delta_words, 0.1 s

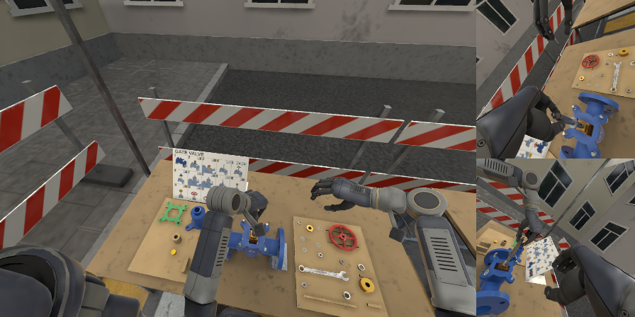R 270 517 321, -39 89 24, -75 -46 47, 40, tips 15 19 125, 21 74 126, 4 75 125, -12 75 122, -27 77 109. L 60 594 311, 0 100 1, -76 0 -65, 3, tips 19 -33 124, 17 -58 125, 6 -45 63, -10 -43 56, -22 -42 51. Base. Camera 1641, 0 70 71, 100 0 0

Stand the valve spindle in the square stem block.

R right 0 tipaway 0 close 1t500500500i500500500m500500500r500500500l500500500 L right 1 away 1 cw 12 close 3t501482493i502518493m500500500r500501500l500500500 B500500500
